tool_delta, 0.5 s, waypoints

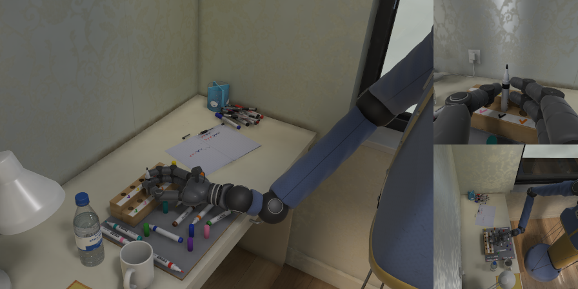R -164 823 1029, -95 3 30, 30 2 95, 14, tips 0 -19 177, 15 17 178, -15 18 178. Base. Camera 922, 2 56 83, 100 -3 0

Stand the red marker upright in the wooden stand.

R500499487504495487502t500499500i500501500m500501500 B500500500
